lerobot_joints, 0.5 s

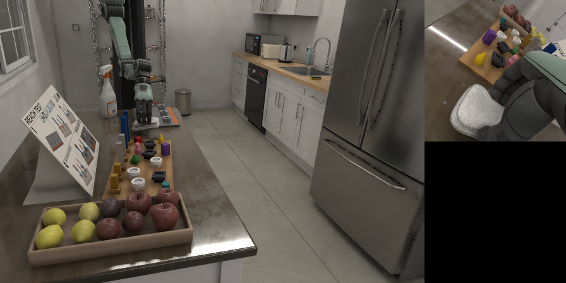R joints -38 38 69 -14 -67 19, 699 439 986, 9 2 -100, 94 32 9, 50, tips 19 17 149, 27 86 151, 5 86 151, -16 91 146. Torso joints 723. Base. Camera 2005 957 1462, -91 -14 -39, -17 98 4
{"j1.pos": -37.6, "j2.pos": 37.9, "j3.pos": 69.1, "j4.pos": -14.0, "j5.pos": -66.9, "j6.pos": 19.2, "grip.pos": 43, "thumb_x.pos": 19.3, "thumb_y.pos": 17.1, "thumb_z.pos": 149.0, "index_x.pos": 27.3, "index_y.pos": 85.9, "index_z.pos": 150.7, "middle_x.pos": 5.5, "middle_y.pos": 85.6, "middle_z.pos": 151.0, "ring_x.pos": -15.9, "ring_y.pos": 90.5, "ring_z.pos": 145.5, "t1.pos": 722.7, "forward.pos": 0.0, "left.pos": 0.0, "turn_left.pos": 0.0}

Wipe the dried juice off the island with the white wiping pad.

{"j1.pos": -37.4, "j2.pos": 37.3, "j3.pos": 65.8, "j4.pos": -13.0, "j5.pos": -62.3, "j6.pos": 18.7, "grip.pos": 30, "thumb_x.pos": 19.2, "thumb_y.pos": 25.7, "thumb_z.pos": 148.8, "index_x.pos": 27.2, "index_y.pos": 82.1, "index_z.pos": 150.1, "middle_x.pos": 5.5, "middle_y.pos": 82.0, "middle_z.pos": 150.2, "ring_x.pos": -15.9, "ring_y.pos": 90.4, "ring_z.pos": 145.5, "t1.pos": 722.8, "forward.pos": 0.1, "left.pos": 0.0, "turn_left.pos": 0.0}
